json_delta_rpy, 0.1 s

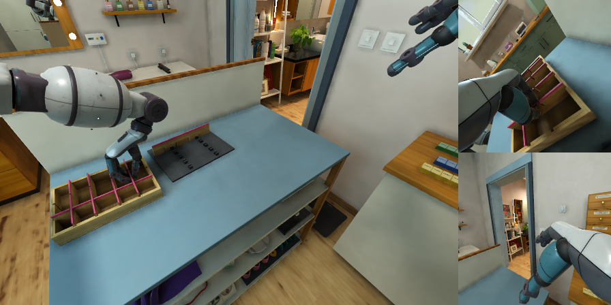R 680 -278 1328, 62 38 -69, 77 -48 42, 119, tips 21 -14 152, 30 130 154, 6 130 155. L 652 413 907, -22 -8 -97, 66 -75 -8, 0, tips 21 -48 152, 30 -67 154, 5 -67 154. Base. Camera 222 11 1399, 77 10 -63, 13 -99 0

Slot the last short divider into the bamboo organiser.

{"left": {"position": {"x": 0.0, "y": -0.2, "z": -1.9}}}
